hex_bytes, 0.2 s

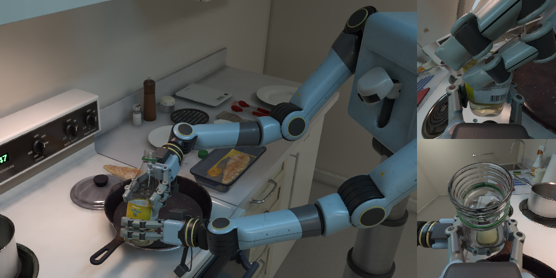R -126 630 854, -38 26 -89, -91 7 41, 63. L -146 699 856, -92 18 36, 40 40 82, 61. Camera 824, 2 47 88, 100 -5 0

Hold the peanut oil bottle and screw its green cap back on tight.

80080080080080080073C8008008008068077FD798
